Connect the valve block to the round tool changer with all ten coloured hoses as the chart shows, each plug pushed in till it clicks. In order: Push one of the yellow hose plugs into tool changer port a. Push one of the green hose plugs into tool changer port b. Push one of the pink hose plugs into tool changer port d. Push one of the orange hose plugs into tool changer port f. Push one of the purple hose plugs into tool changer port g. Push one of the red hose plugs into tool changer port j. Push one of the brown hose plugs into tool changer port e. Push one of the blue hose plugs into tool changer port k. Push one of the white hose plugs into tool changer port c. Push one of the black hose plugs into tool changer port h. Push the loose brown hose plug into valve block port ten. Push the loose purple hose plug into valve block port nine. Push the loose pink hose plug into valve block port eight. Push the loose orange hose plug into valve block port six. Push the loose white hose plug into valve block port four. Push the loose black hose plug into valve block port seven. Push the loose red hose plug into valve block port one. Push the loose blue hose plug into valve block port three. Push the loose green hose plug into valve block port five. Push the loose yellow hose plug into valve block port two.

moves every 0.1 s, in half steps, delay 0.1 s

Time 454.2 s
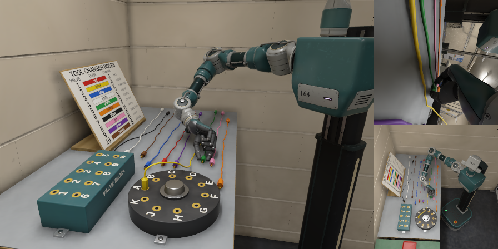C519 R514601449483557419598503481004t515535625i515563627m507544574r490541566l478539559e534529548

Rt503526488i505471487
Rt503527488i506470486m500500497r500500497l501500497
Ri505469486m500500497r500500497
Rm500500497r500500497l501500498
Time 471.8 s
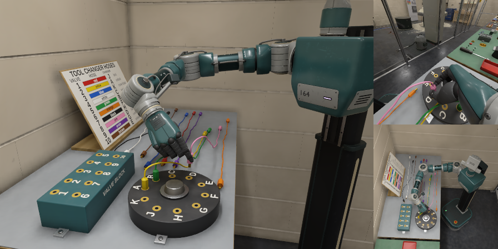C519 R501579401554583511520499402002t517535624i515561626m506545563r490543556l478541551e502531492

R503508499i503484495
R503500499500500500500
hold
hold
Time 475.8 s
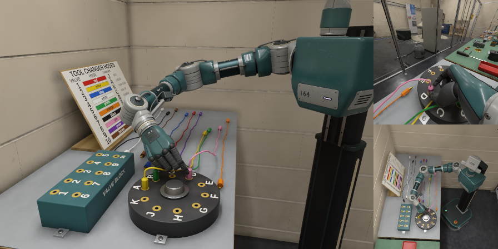C519 R497584401558582497519483403011t515528624i515565625m507543573r490540565l479539559e504538494

R504460505496480528500t501500500i500499500l500500501
R510472503495478529500i500498500l500500499
R514478503493478530500
R519482503490478531500e500476513
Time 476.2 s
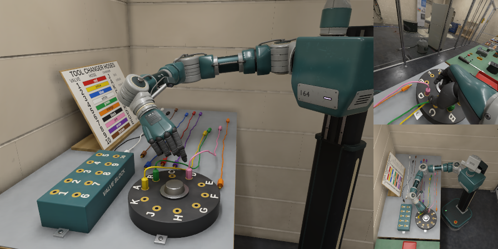C519 R496575402539592502537486408018t515524624i515570625m507543574r490540566l479539560e503530495

R522486505490478531500e500478516
R526492507489478528500e502488517
R527496508489478528500e503490520
R530496507486478529500
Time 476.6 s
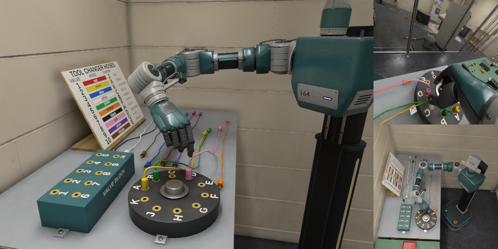C519 R499573404520598500552489416018t515524624i515570625m507543574r490540566l479539560e503527498

R532500508485478528500
R534502509484478525500
R534506509482478524500
R536510508481478526500
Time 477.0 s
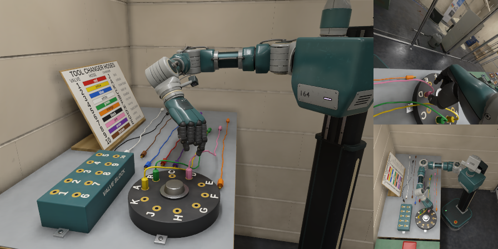C519 R504573405499600490568493427018t515524624i515570625m507543574r490540566l479539560e504525504

R535512510479478525500
R535512510480478523500
R535516510479478523500
R534518509477478522500
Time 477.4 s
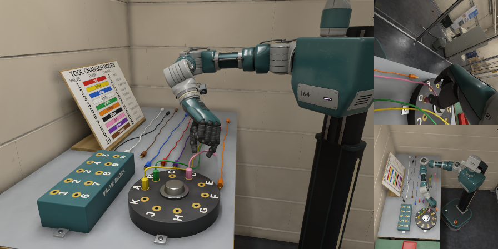C519 R512576407482594472581499441018t515524624i515570625m507543574r490540566l479539560e508528513

R531518510476478519500
R532518508476478519500
R530520507474478518500
R527522508473478517500
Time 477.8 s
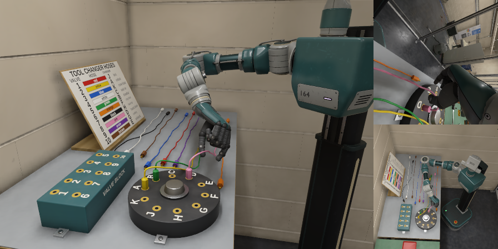C519 R517579408475586455589502454018t515524624i515570625m507543574r490540566l479539560e511531519

R525524509473478517500
R520524509474478515500
R519522508473478512500
R515522506473480512500
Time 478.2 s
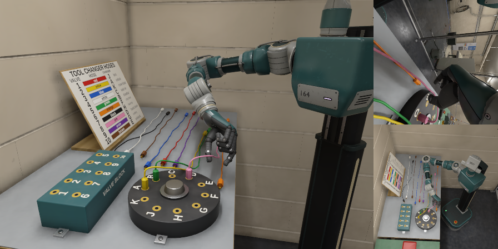C519 R522584409474571434595506469018t515524624i515570625m507543574r490540566l479539560e516536526

R511522504479484509500
R508520502485490506500
R505514498492494502500
hold
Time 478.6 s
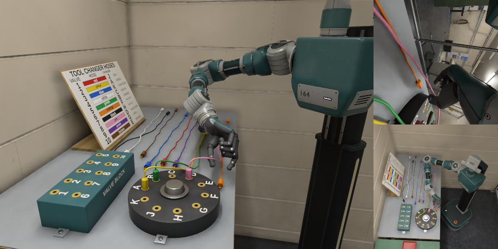C519 R524588410478558421597508479018t515524624i515570625m507543574r490540566l479539560e519541530

R503500499
hold
hold
hold
R504514497
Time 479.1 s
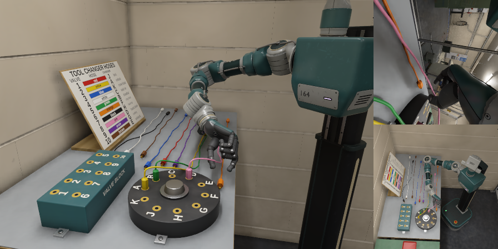C519 R524589410479557420598508480018t515524624i515570625m507543574r490540566l479539560e520542530

R504528497501500503500
R504536500
R504538500
R503538499
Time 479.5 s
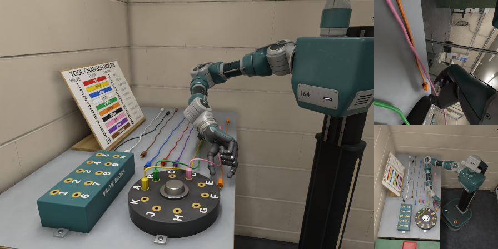C519 R524595410479557420598509480018t515524624i515570625m507543574r490540566l479539560e520544529

R503534499
R503520499
R503506499
hold
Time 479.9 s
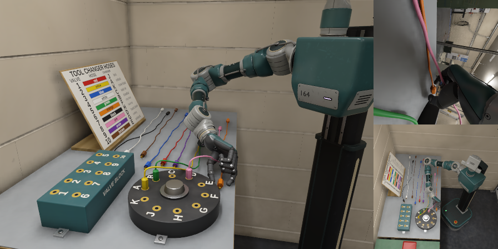C519 R524600410479556420598509480018t515524624i515570625m507543574r490540566l479539560e520547528

hold
Rt500505500i500495500
hold
Ri501495500
Rt500504500i501493500
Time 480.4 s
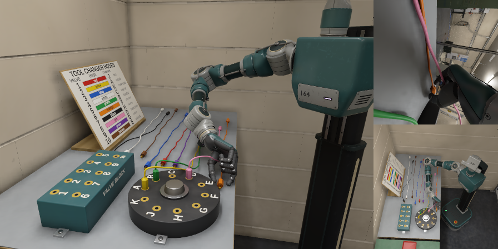C519 R524600410479556420598509480013t515528624i514568626m507543574r490540566l479539560e520547528

Rt500504500i501493500
Rt500504500i501492499
Rt500504500i501490499
Rt500504500
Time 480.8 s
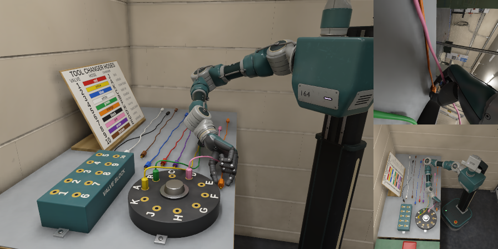C519 R524600410479556420598509480007t515532624i515565626m507543574r490540566l479539560e520547528

Rt500504500i501491499
Rt501506498i502489497
Rt502517494i504478492m500500498r500500498l501501498
Rt503527489i506469486m500500497r500500497
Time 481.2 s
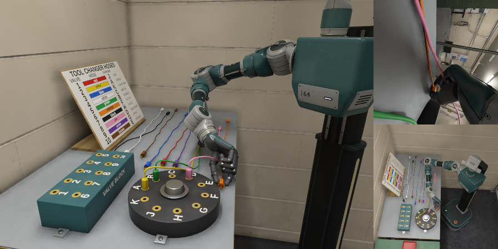C519 R524600410479556420598509480003t515534624i515562627m507543574r490540566l479539560e520547528

Rt503529488i506468485m500500497r500500497l501500497
Rm500500497r500500497l500500497
R496492503m500500497r500500497
R486470501502502501500m500500497r500500497l500500498
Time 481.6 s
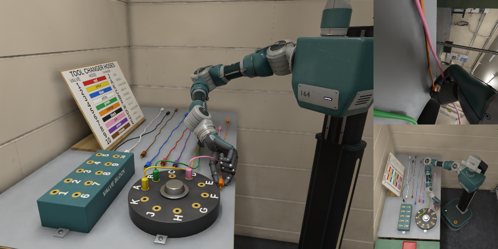C519 R524600410479557420598509480001t516535624i516559626m507544570r490540561l479540556e520547529

R478444499507506499500t502525490i505473488m500500497r500500497l501501498
R475430496520514497500t501517494i503481493m500500497l501501498
R477428492526518494500t500514496i502484495m500500497r500501497l500501498
R477430488528520490500i503484495m500500497l500500498e472450476
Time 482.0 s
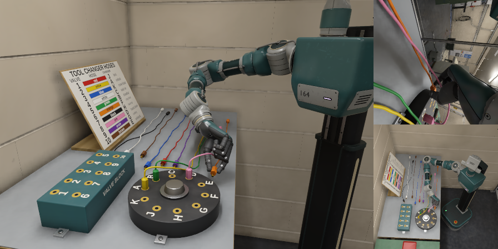C519 R519588410474564428596509474002t516534625i516559626m507544566r491540559l479540553e518541528

R478434486529522488500l500501498
R480438482529522488500i503484494m500501498r499501499
R484442480527522488500
R486444476526522487500
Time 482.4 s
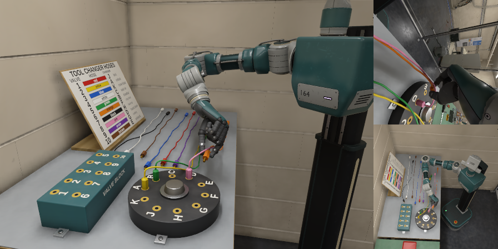C519 R513575408471580447592508461003t516533625i516558626m507544563r490541556l479541551e512531522

R488448475526522487500t500516495r500502499
R492452473526522485500
R493458471525522484500
R494462469523520483500t501519493i503481493
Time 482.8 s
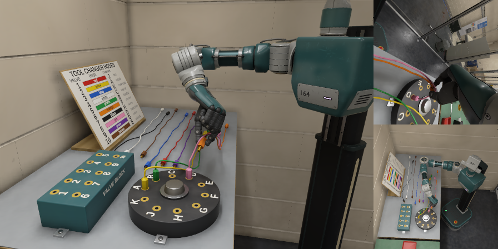C519 R510564402475592471584506446003t516533625i516558626m507545563r490543556l479542551e505522507

R496466470523520483500t501522492i503479492
R497470469524522481500t501525491i503476490
R497474469522522480500t502527489i505473488
R497480469519522481500t502530487i505471486
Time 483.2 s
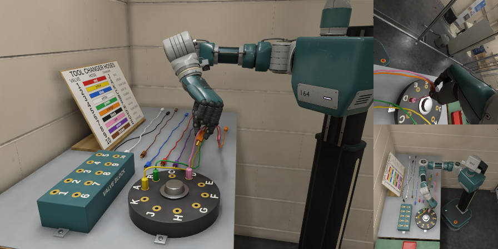C519 R509558397484598489576505435003t516533625i517558626m507545563r490543556l479542551e503518498

R499488468518520480500t502531486i504470485
R501492469519520478500
R500498470519522478500
R500504470517522477500
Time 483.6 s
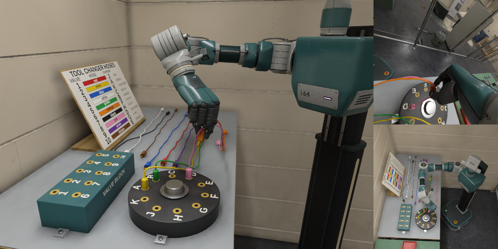C519 R509556391500600504566503425002t516534625i516558626m507545563r490543556l479542551e501515487

R502510471516520475500
R501516473516520475500
R502524476515522476500
R503530479513522475500
